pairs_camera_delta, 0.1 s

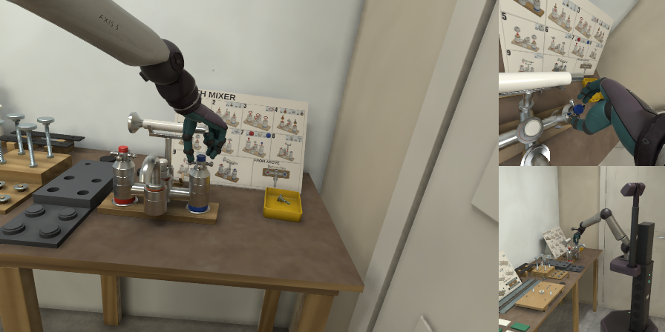R -112 -27 701, -13 90 42, 70 -22 68, 42, tips 15 18 124, 24 76 125, 7 74 125, -9 39 62, -22 40 55. Base. Camera 407, 12 -92 -36

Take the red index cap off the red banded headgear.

position x=+0 y=-4 z=-3 rotation rx=-0.1 ry=+0.2 rz=+0.1 grip=-1 thumb thumb_x=+0 thumb_y=+1 thumb_z=+0 index index_x=+0 index_y=-1 index_z=+0 middle middle_x=+0 middle_y=+0 middle_z=+0 ring ring_x=+0 ring_y=+0 ring_z=+1 little little_x=+0 little_y=+0 little_z=+1 | base forward=+0 left=+0 turn_left=+0.0
